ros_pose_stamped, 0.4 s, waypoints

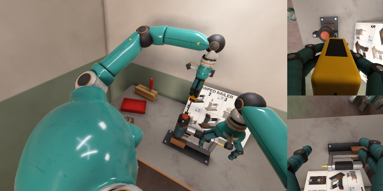R 442 -143 284, -1 0 -100, -63 78 0, 92, tips 0 -55 145, 12 54 147, -12 54 147. L 512 107 375, 0 0 -100, 83 55 0, 36, tips 0 28 145, 12 -25 146, -12 -25 146. Base. Camera 29 -291 754, 35 71 -61, 92 -38 8
right_pose: {position: {x: 0.4423, y: -0.1431, z: 0.2839}, orientation: {x: 0.332, y: -0.943, z: 0.000, w: 0.004}}
right_gripper: {position: 0.0916}
right_thumb: {thumb_x: 0.0000, thumb_y: -0.0549, thumb_z: 0.1454}
right_index: {index_x: 0.0115, index_y: 0.0538, index_z: 0.1470}
right_middle: {middle_x: -0.0115, middle_y: 0.0538, middle_z: 0.1470}
left_pose: {position: {x: 0.5116, y: 0.1067, z: 0.3748}, orientation: {x: -0.474, y: -0.880, z: -0.002, w: 0.001}}
left_gripper: {position: 0.0358}
left_thumb: {thumb_x: 0.0000, thumb_y: 0.0276, thumb_z: 0.1446}
left_index: {index_x: 0.0115, index_y: -0.0253, index_z: 0.1462}
left_middle: {middle_x: -0.0115, middle_y: -0.0253, middle_z: 0.1464}
base: {forward: 0.0000, left: 0.0000, turn_left: 0.000}

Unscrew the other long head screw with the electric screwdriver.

right_pose: {position: {x: 0.4432, y: -0.1430, z: 0.2842}, orientation: {x: 0.332, y: -0.943, z: 0.000, w: 0.004}}
right_gripper: {position: 0.0917}
right_thumb: {thumb_x: 0.0000, thumb_y: -0.0546, thumb_z: 0.1453}
right_index: {index_x: 0.0115, index_y: 0.0542, index_z: 0.1469}
right_middle: {middle_x: -0.0115, middle_y: 0.0542, middle_z: 0.1469}
left_pose: {position: {x: 0.5124, y: 0.1079, z: 0.3667}, orientation: {x: -0.474, y: -0.881, z: -0.002, w: 0.006}}
left_gripper: {position: 0.0208}
left_thumb: {thumb_x: 0.0000, thumb_y: 0.0042, thumb_z: 0.1366}
left_index: {index_x: 0.0115, index_y: -0.0067, index_z: 0.1407}
left_middle: {middle_x: -0.0115, middle_y: -0.0066, middle_z: 0.1407}
base: {forward: -0.0001, left: -0.0001, turn_left: 0.000}
